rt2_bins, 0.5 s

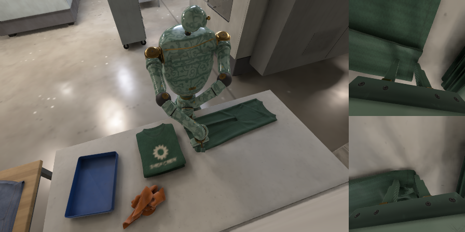R 563 -106 816, 1 1 -100, 7 -100 -1, 40. L 368 -119 817, 0 -1 -100, 8 -100 1, 39. Base. Camera 1024 -346 1853, -60 12 -79, 29 95 -7

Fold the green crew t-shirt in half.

0 128 132 128 128 129 128 190 127 131 128 129 128 128 190 128 128 128
